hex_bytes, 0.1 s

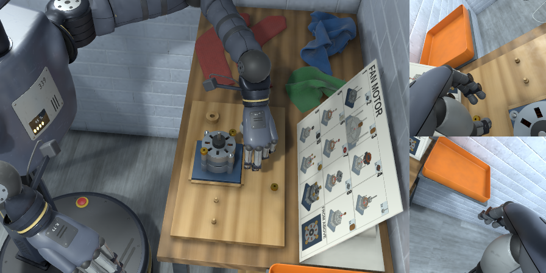R -197 771 354, 0 100 0, 92 0 -38, 96, tips 15 -12 123, 21 106 124, 4 106 125, -13 107 122, -28 104 102. L 105 928 691, 0 100 0, -11 0 99, 29, tips 15 -25 124, 24 -68 125, 6 -68 125, -10 -40 66, -21 -39 59. Camera 1049, 0 78 63, 100 0 0

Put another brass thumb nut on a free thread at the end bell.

8008008008008008000008008008008008008008008008008008008008008008007457988A38097FF6D0B32800800800800800800800800800800800800800800800
